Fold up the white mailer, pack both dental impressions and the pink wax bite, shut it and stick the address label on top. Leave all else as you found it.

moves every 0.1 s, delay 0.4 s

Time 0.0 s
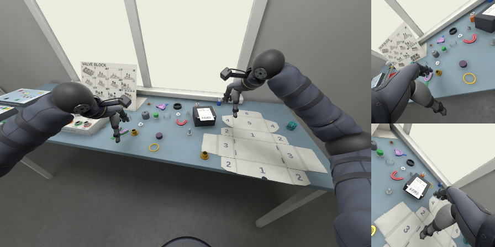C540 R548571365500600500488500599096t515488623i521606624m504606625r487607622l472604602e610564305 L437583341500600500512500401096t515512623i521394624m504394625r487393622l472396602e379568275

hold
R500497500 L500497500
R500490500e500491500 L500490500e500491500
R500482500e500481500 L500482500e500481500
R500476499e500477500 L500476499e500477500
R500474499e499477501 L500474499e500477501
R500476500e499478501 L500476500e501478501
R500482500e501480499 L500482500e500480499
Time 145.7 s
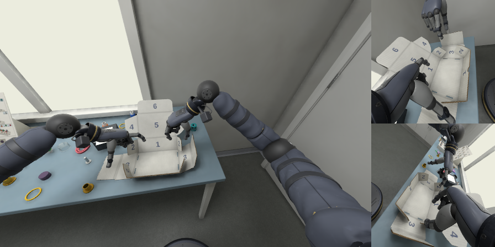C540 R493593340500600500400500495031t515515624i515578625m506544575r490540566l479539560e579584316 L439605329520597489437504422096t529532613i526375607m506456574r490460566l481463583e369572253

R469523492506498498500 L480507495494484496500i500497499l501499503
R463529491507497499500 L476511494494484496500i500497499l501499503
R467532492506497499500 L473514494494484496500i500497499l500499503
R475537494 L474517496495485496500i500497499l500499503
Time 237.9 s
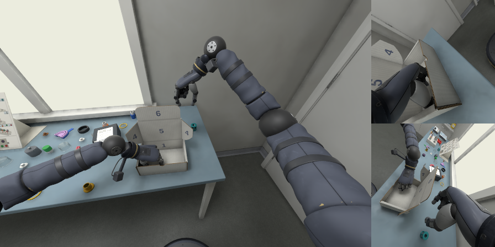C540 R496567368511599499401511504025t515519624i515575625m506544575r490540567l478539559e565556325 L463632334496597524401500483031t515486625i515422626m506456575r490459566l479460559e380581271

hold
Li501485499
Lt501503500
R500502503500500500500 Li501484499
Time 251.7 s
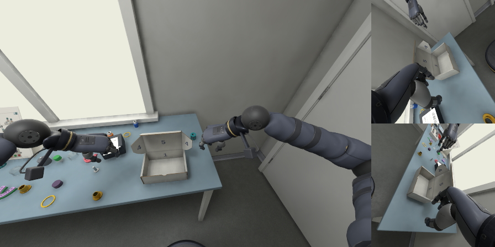C540 R526602333503598521401500514025t515518625i515574626m506543574r491540566l478539559e621569293 L425602321492598519407500463032t515485624i515421625m506456574r490459566l478461559e364560238

R500482500e500482500 L500481500e500481500
R500482500e500482500 L500482500e500481500
R500482500e500482500 L500482499e500482500
R500485499e500483499 L500485499e500483499
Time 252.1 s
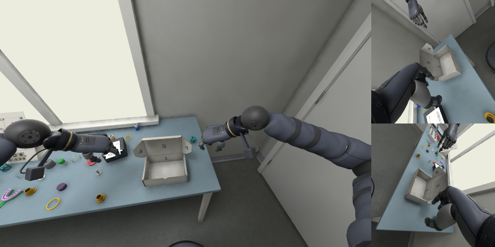C540 R526602333503598521401500514025t515518625i515574626m506543574r491540566l478539559e621568293 L425603321492598519407500463032t515485624i515421625m506456574r490459566l478461559e364559238

R500490499e500486499 L500490500e500485500
hold
hold
L500500500
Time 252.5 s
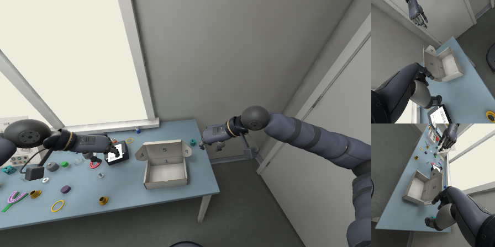C540 R526602333503598521401500514025t515518625i515574626m506543574r491540566l478539559e621569293 L425602321492598519407500463032t515485624i515421625m506456574r490459566l478461559e364560238

hold
hold
L488508505500492500500t500495500i500505500
L476516511500484500500
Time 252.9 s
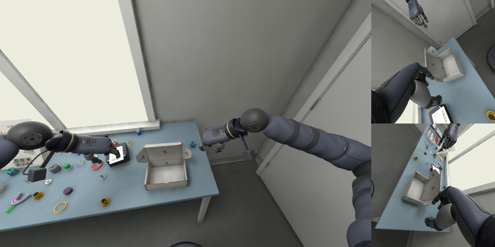C540 R526604333503598520401500514025t515518625i515574626m506543574r491540566l478539559e621569293 L425604321492598519407500463032t515485624i515421625m506456574r490459566l478461559e364560238

L470520514500480499500t500495500i500505500
L470520515500480499500t500496500i500505500
L471520514500481500500
L471520514500481500500t500497500i500503500
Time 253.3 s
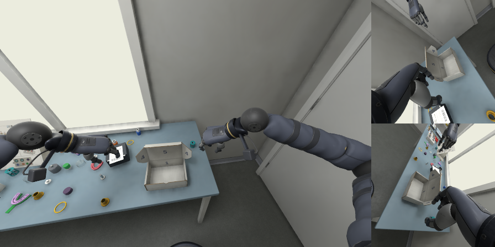C540 R526604333503598521401500514025t515518625i515574626m506543574r491540566l478539559e621569293 L422606322491598518410500456028t515483624i515424625m506456574r490459566l478461559e364560236

L470520514500481500500i500504500
L470520514500481500500t500490498i501511497m500500498r500500498l501500499
L471519515500481500500t500498500i500503500m499500500r500501500l501500500
L471520514500481500500t500501501i500497501m500500501r500500501
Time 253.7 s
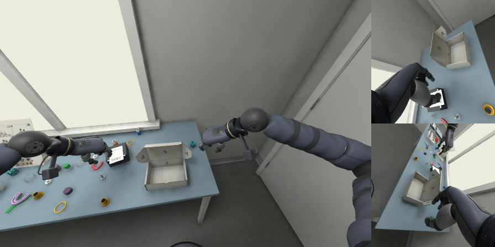C540 R526604333503598521401500514025t515518625i515574626m506543574r491540566l478539559e621569293 L409615328487598515427500432021t515479624i515429625m506456574r490459566l478461559e364560234

L471520514500481500500m500500501l500500501
L471520514500481500500
L471519515500481500500
L470519514500481500500
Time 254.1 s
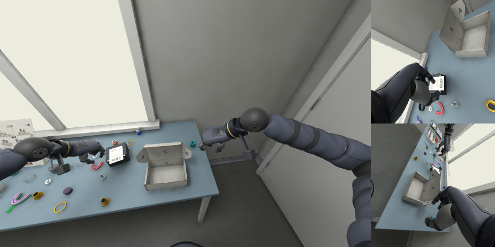C540 R526604333503598521401500514025t515518625i515574626m506543574r491540566l478539559e621569293 L397623333484598511445500416011t515472623i516436624m506456573r490460565l479461559e364562235

L470520514500481500500
L470520514500481500500
L471520515500481500500
L471520514500481500500
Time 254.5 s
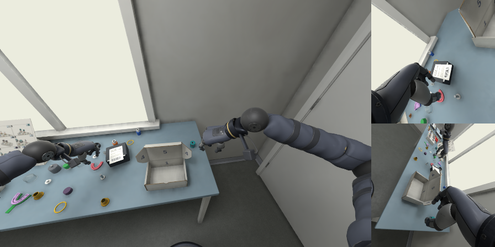C540 R526604333503598521401500514025t515518625i515574626m506543574r491540566l478539559e621569293 L385631339483598505471500404018t515476625i515431626m506456574r490459566l479461560e365565239

L472521514500482500500
L474524512500483500500
L482534508500488501500e510516517
L491541504500494501500e510516514
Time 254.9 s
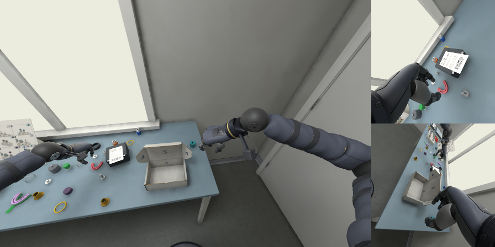C540 R526604333503598521401500514025t515518625i515574626m506543574r491540566l478539559e621569293 L372640345483599500499500400018t515477625i515431626m506456574r490459566l479461560e366570244

L498529501
L500511500
hold
hold
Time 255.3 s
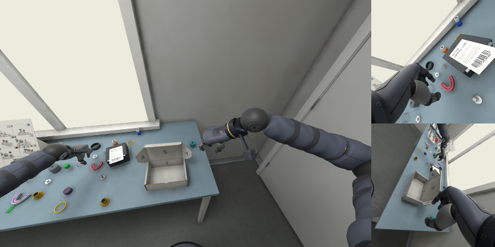C540 R526604333503598521401500514025t515518625i515574626m506543574r491540566l478539559e621569293 L361654349484599495523499403018t515477625i515431626m506456574r490459566l479461560e371579253

hold
hold
L499516502500502500500
L499531503501503500500
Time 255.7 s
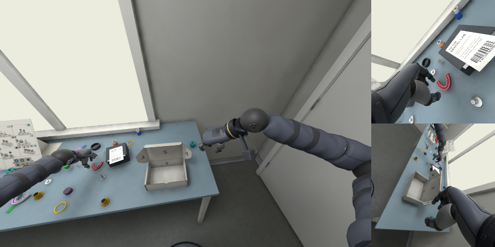C540 R526604333503598520401500514025t515518625i515574626m506543574r491540566l478539559e621569293 L361659349483598495524499403018t515477625i515431626m506456574r490459566l479461560e372580254

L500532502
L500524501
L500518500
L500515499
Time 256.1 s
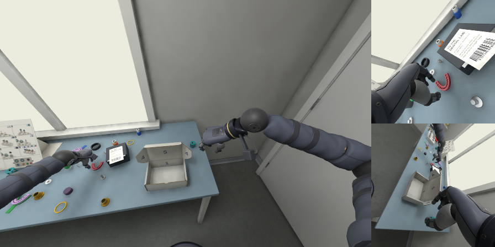C540 R526604333503598521401500514025t515518625i515574626m506543574r491540566l478539559e621569293 L360663350483598496522499402018t515477625i515431626m506456574r490459566l479461560e372581255

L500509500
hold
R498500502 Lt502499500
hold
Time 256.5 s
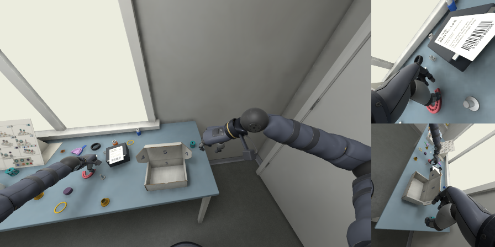C540 R526604333503598521401500514025t515518625i515574626m506543574r491540566l478539559e621569293 L360673351483599497521501402019t515477625i515431626m506456574r490459566l479461560e376587258

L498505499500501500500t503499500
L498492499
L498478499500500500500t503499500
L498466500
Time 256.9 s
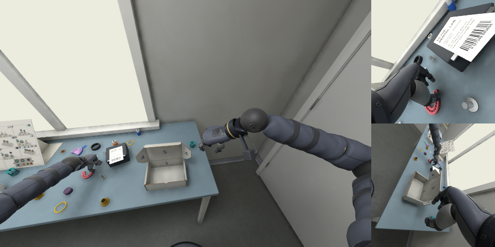C540 R526604333503598521401500514025t515518625i515574626m506543574r491540566l478539559e621569293 L360673351483598497521500402019t513477624i515431626m506456574r490459566l479461560e376588259

L500466499t499500500
L500477499t499500500
hold
hold
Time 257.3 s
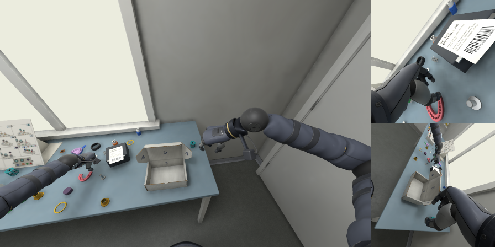C540 R526604333503598520401500514025t515518625i515574626m506543574r491540566l478539559e621569292 L361668350483598496520500402018t516476624i515431626m506456574r490459566l479461560e375585256

hold
hold
hold
L497499489499504505500
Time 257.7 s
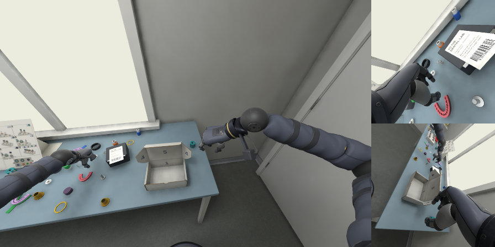C540 R526604333503598521401500514025t515518625i515574626m506543574r491540566l478539559e621569293 L360660350483598496521500402018t515476624i515431626m506456574r490459566l479461560e372581254

L492499478499509509500
L489499472499510511500
L489499472499510511500
L490499472499510511500
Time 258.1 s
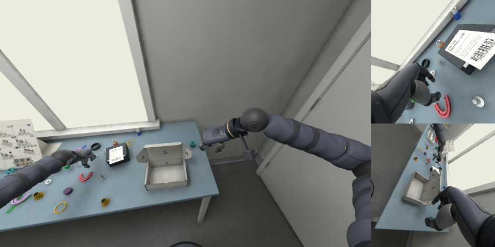C540 R526604333503598520401500514025t515518625i515574626m506543574r491540566l478539559e621569293 L360660349480598496518500402018t515476624i515431626m506456574r490459566l479461560e371581253

L491499474499509510500
L494500484499506506500
L498500494
hold
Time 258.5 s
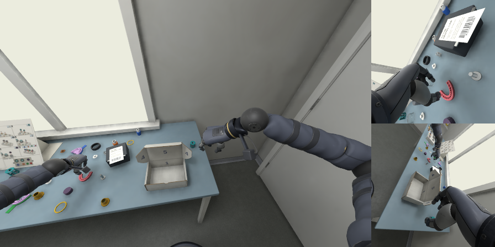C540 R526604333503598521401500514025t515518625i515574626m506543574r491540566l478539559e621569293 L355659339466594498505500400018t515476624i515431626m506456574r490459566l479461560e368577246

hold
L499517499500498500500e503506506
L500532498500497500500
L501533498
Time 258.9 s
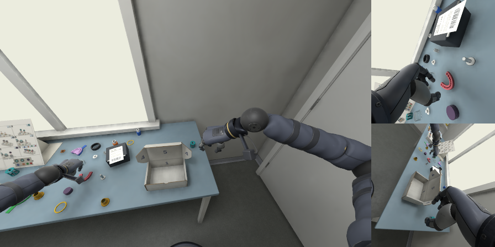C540 R526604333503598521401500514025t515518625i515574626m506543574r491540566l478539559e621569293 L353659333459591500498499400018t515476624i515431626m506456574r490459566l479461560e366574240

L500524499
L499518500
L501515500
L500509499
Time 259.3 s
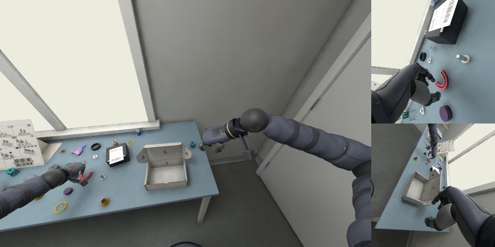C540 R526604333503598521401500514025t515518625i515574626m506543574r491540566l478539559e621569293 L353668332459591499501499400018t515476624i515431626m506456574r490459566l479461560e368577242

L500503500
L500501500
hold
Lt500496500i500505500
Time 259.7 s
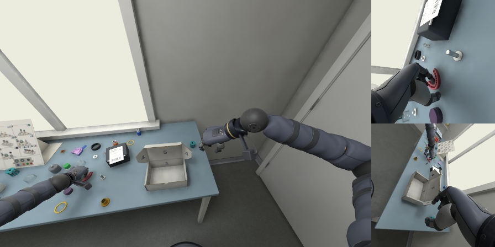C540 R526604333503598521401500514025t515518625i515574626m506543574r491540566l478539559e621569293 L353676332459591499501499400017t515476624i515431626m506456574r490459566l479461560e370583244

Lt500495500i500506500
Li500507500
R500500500 Lt500496500i501508499
Lt500496500i501508499
Lt500496500i501507500
Lt500496500i501505500
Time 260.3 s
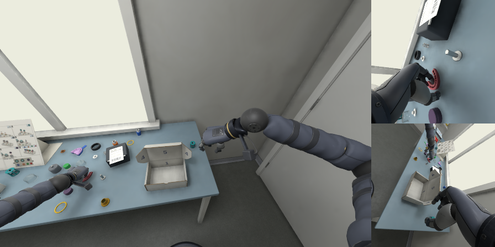C540 R526604333503598521401500514025t515518625i515574626m506543574r491540566l478539559e621569293 L353676332459591499501500400012t515472624i515434626m506456574r490459566l479461560e370583244

Lt500498499i501503499
Lt500493498i501507497m500500498r500500498l500500498
Lt501489496i502511495m500500497r500500497l501500497
Lm500500497
